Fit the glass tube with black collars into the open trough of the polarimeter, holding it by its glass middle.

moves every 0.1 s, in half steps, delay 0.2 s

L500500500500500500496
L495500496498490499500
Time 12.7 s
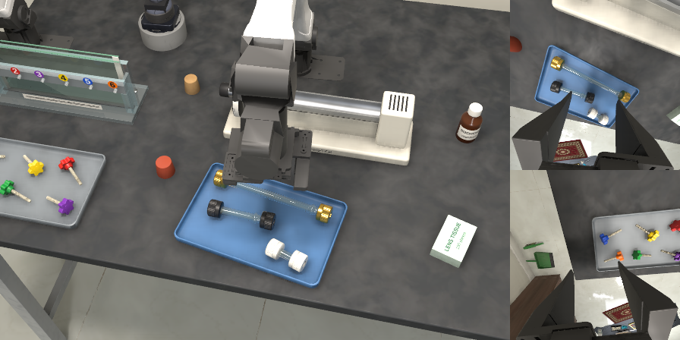C554 R345698425500600500599500485075 L492700403500600500599500485075

L489502491497476498492
L480504487492458497500
L471508482491444495492
L466510481489436494500
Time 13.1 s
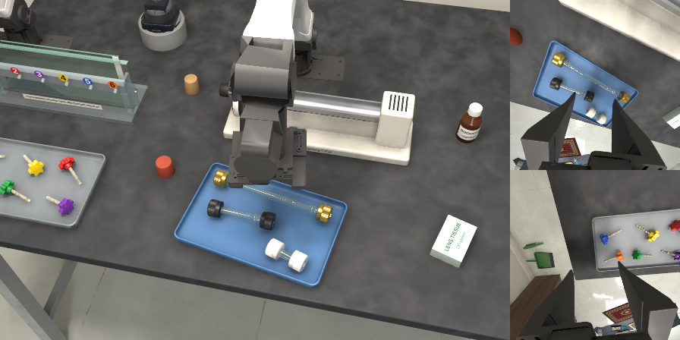C554 R345698425500600500599500485075 L490701402501600498600499499063

L465512480488434493493
L465516480488432493500
L466518478487432495492
L468520480487432495500
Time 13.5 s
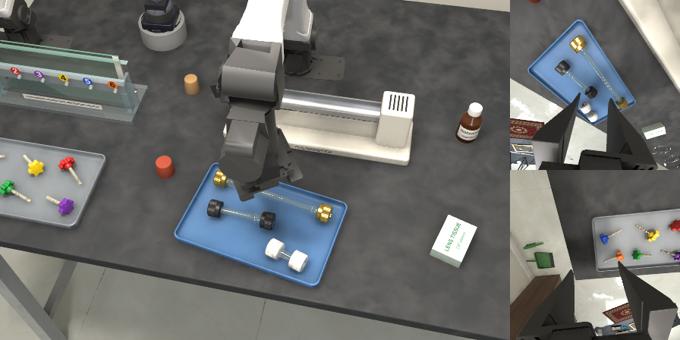C554 R345698425500600500599500485075 L484703398507599492591497540048

L469522481488432493500
L472524483489432494500
L474528485488432496500
L477530487488436496500
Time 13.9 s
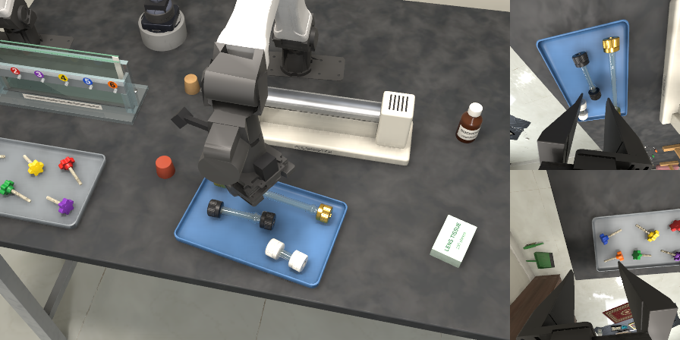C554 R345698425500600500599500485075 L478707395515598489565498576040

L483530489489444494500
L491524493494460495500
L495516496497478498500
hold
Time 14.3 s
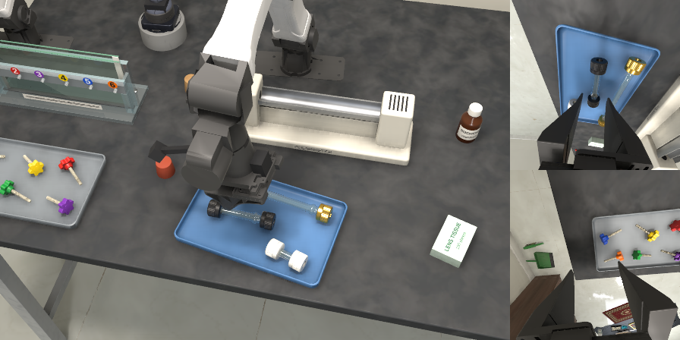C554 R345698425500600500599500485075 L474712393522597490534502594040

hold
hold
L499514502498498499497
L499524502498496499493
L499534502501496498500
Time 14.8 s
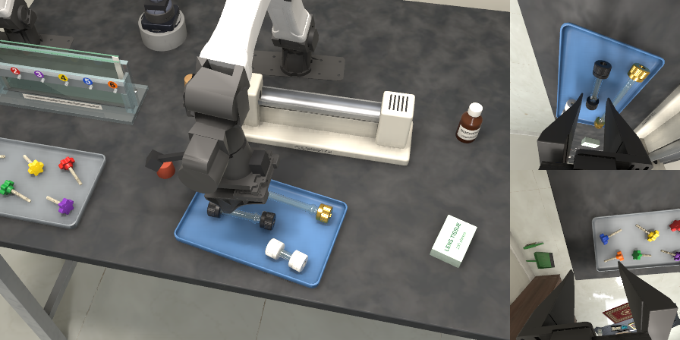C554 R345698425500600500599500485075 L474713393523597490531503595040

L500538500501496498500
L501540498
L501536498
L500526497
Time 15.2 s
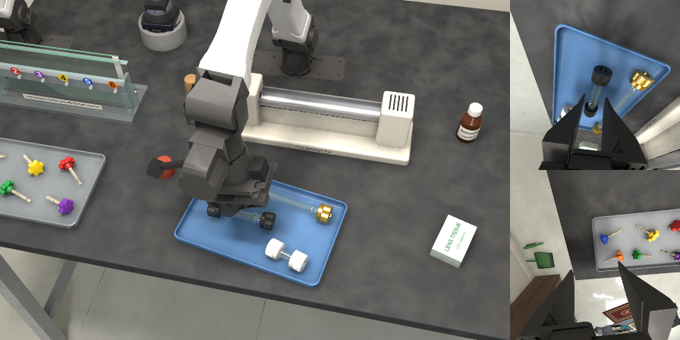C554 R345698425500600500599500485075 L474719393524597491528502596033

L501516498500498500500
hold
hold
L500504500
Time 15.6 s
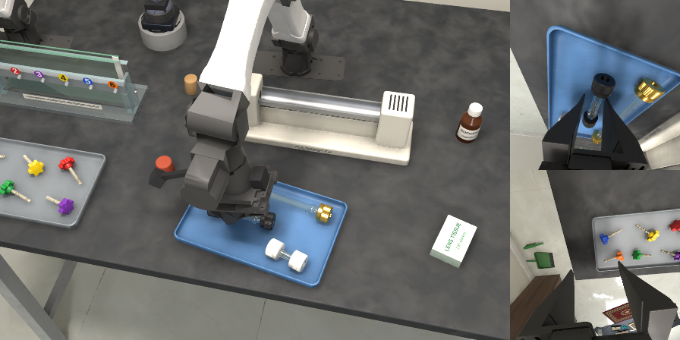C554 R345698425500600500599500485075 L474723393523597491527502596033

L500504500500500500477
hold
hold
hold
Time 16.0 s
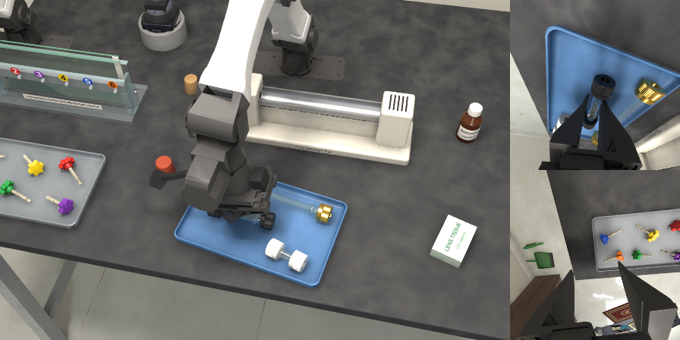C554 R345698425500600500599500485075 L474724393523597491528502596013

hold
L500500500498500499497
L500500500500500500506
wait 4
L502476504
L507450511
L519426528
L534414547498498499500
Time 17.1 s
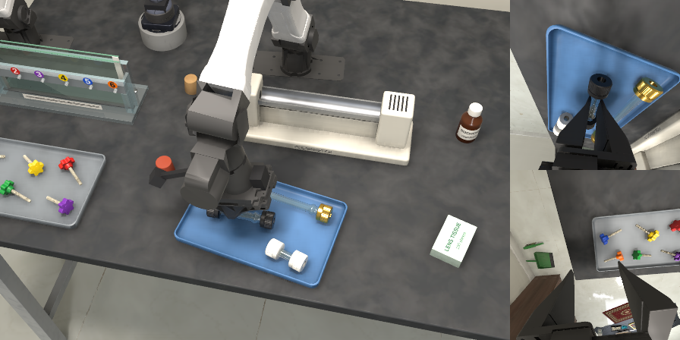C554 R345698425500600500599500485075 L475720393524597491527502596013

L546416564
L556426577500496500500
L561442584
L566454587500496500500
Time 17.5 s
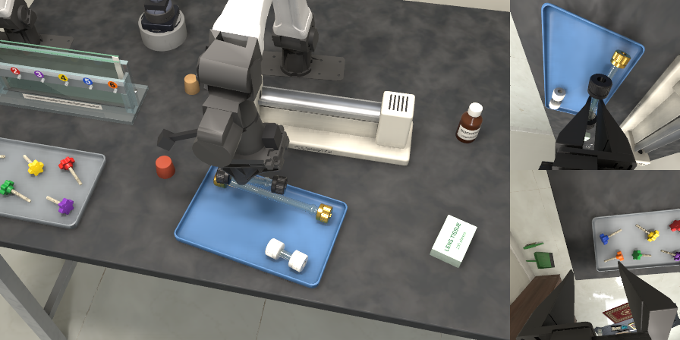C554 R345698425500600500599500485075 L482705404524597491526503597013

L568466592
L570476596500496500500
L571484597
L571492594500496500500
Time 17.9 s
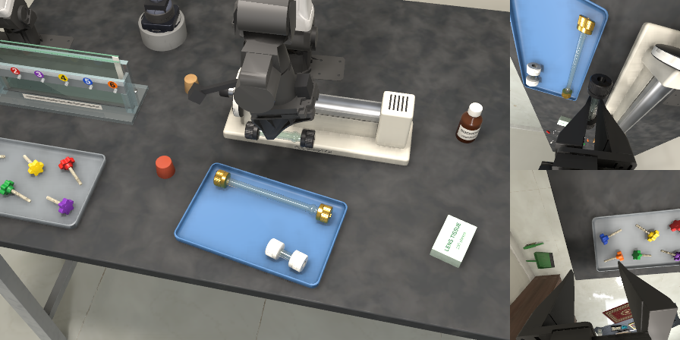C554 R345698425500600500599500485075 L495697421524597492524503597013

L563502585
L553510572
L536516551500500500500
L521516529
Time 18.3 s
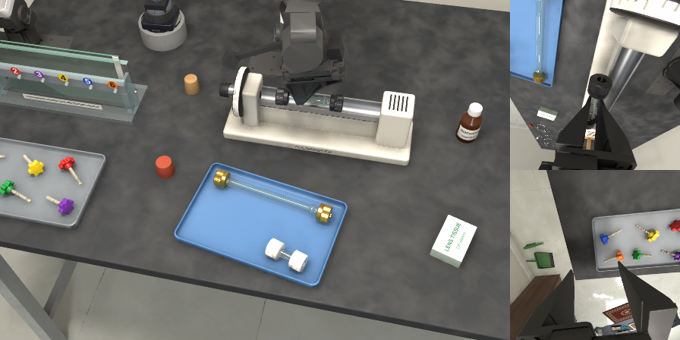C554 R345698425500600500599500485075 L507697437525597492522502598013

L509512512
L502506504
hold
L498502499
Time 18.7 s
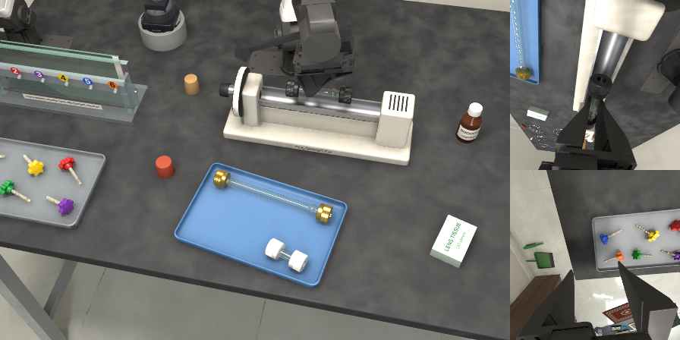C554 R345698425500600500599500485075 L510699441525597492522502598013

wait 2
L500506500500502500500
L502514501498504499500
L503524500498504499500
L503530500498504499500
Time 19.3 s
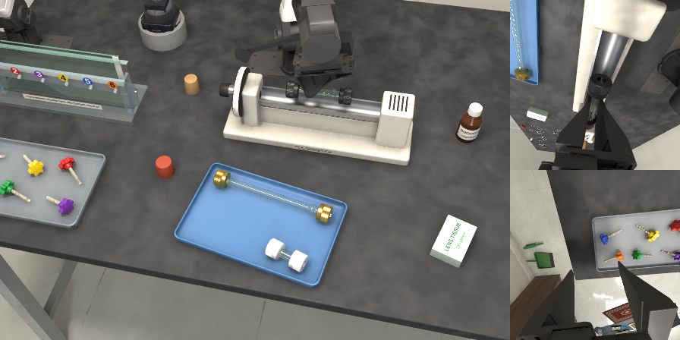C554 R345698425500600500599500485075 L510701441525596492523502597013

L503530500
L503526500
L503518500
L500512500
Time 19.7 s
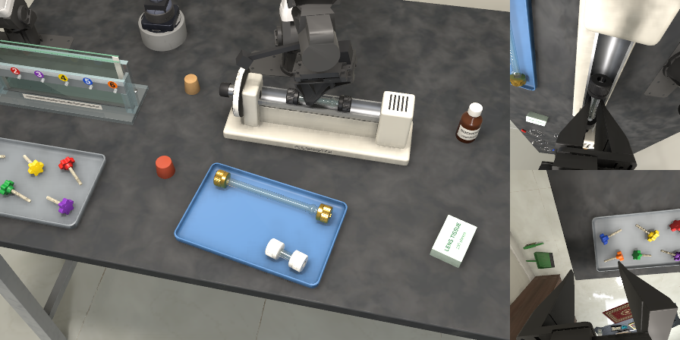C554 R345698425500600500599500485075 L511706441525596491524503597013

hold
hold
hold
L500500500
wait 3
L500500500500500500510
L500500500500500500504
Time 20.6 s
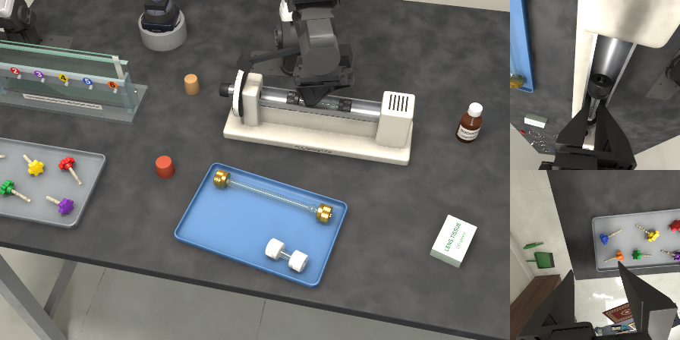C554 R345698425500600500599500485075 L510707441525596491525503597013

hold
hold
hold
hold
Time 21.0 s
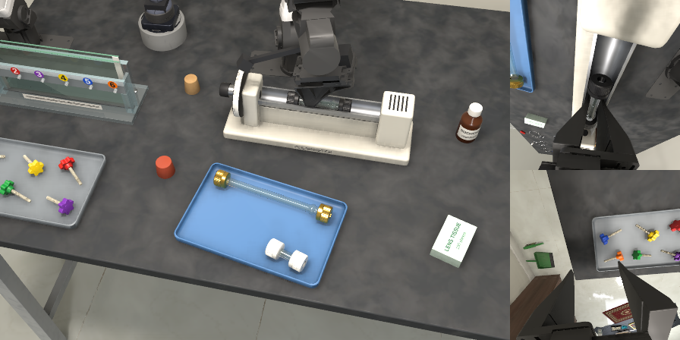C554 R345698425500600500599500485075 L510707441525596491525503597017

L500498500
L501488498
L500474497
L500456497
L498438499
L499424502
L498420503501500498533
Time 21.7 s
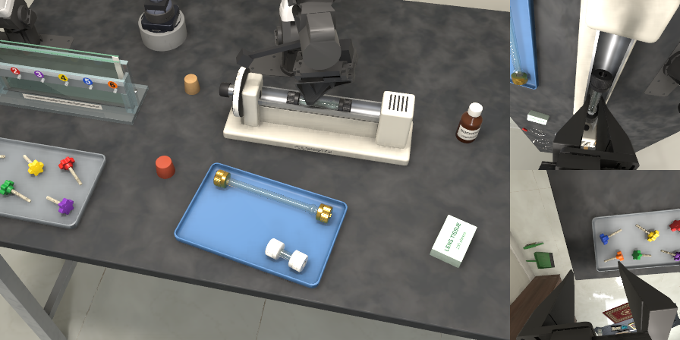C554 R345698425500600500599500485075 L510701441525596491525503597017

L499430502498500499500
L502448501497500500540
L502468501497500500527
L502484501497500500500
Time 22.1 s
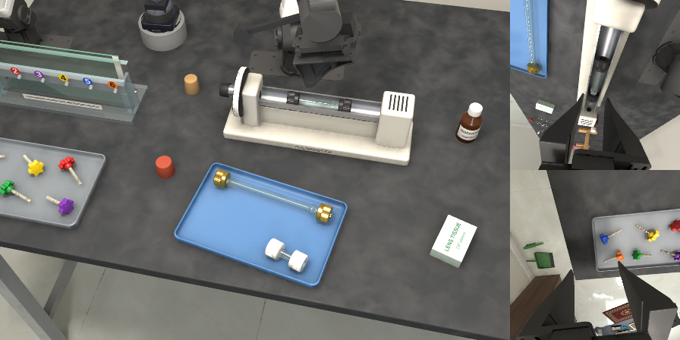C554 R345698425500600500599500485075 L510688441526596490525504597059

hold
hold
L499500502
hold
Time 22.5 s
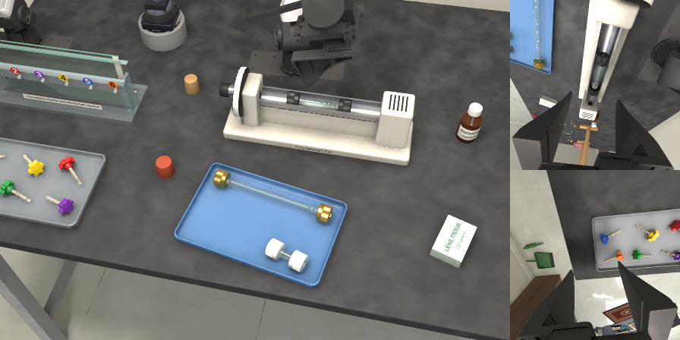C554 R345698426500600500599500485075 L511685441526596489524505597075

hold
hold
hold
hold
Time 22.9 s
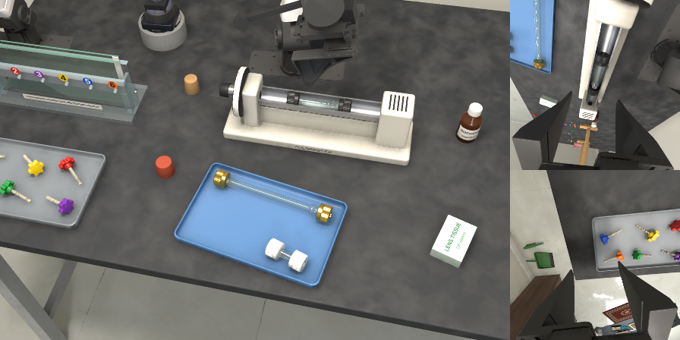C554 R345698426500600500599500485075 L510685441526596488525505597075

hold
hold
hold
hold
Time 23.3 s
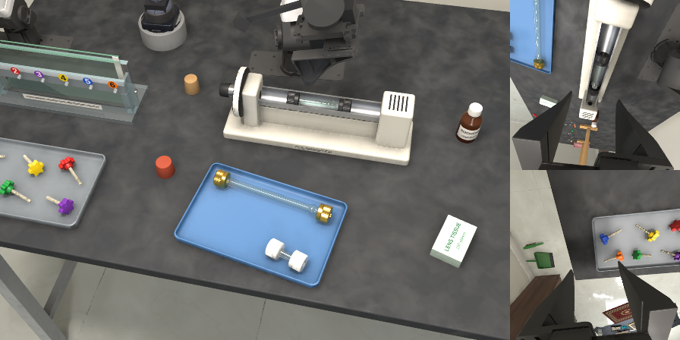C554 R345698426500600500599500485075 L510685441526596488525505597075

done
